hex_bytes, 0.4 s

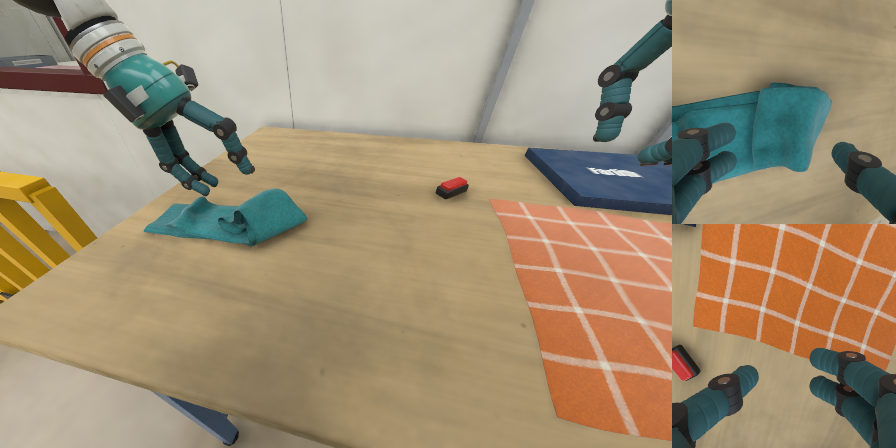R 289 81 233, -1 100 -1, 8 -1 -100, 37, tips 0 -27 145, 12 27 147, -12 26 147. L -163 163 316, 47 88 0, 85 -45 -26, 70, tips 0 44 146, 12 -43 147, -12 -43 146. Base. Head 18 39. Camera 249, 0 63 78, 100 0 0

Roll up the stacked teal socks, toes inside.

800800800800800800B4480080080080080080080080080081B8EA826A7376AA66714800800800800800800800800800800800800800800
